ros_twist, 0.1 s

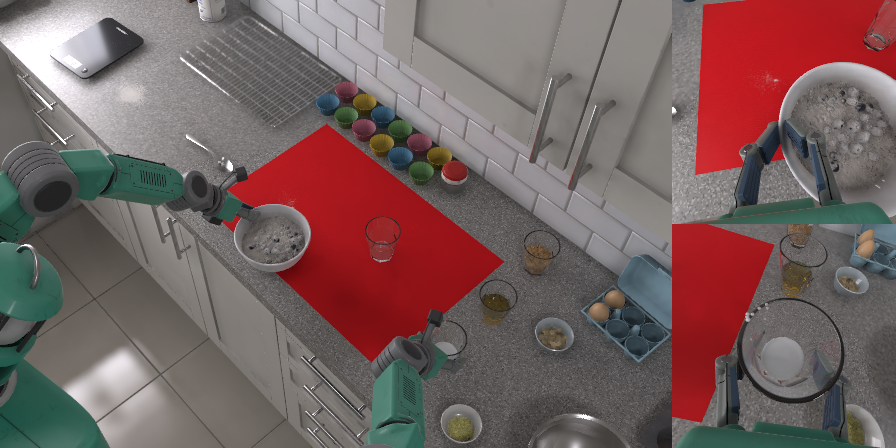R 678 -455 72, 70 -9 -71, -13 -99 0, 68. L 721 78 77, 60 -23 -77, -19 -97 14, 6. Camera -74 -745 1493, 49 36 -79, 59 -81 -1

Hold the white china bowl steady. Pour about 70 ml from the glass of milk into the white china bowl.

right_twist: {linear: {x: 0.003, y: -0.013, z: -0.086}, angular: {x: 0.00, y: 0.00, z: 0.00}}
right_gripper: {position: 0.054}
left_twist: {linear: {x: 0.000, y: 0.000, z: 0.000}, angular: {x: 0.00, y: 0.00, z: 0.00}}
left_gripper: {position: 0.003}
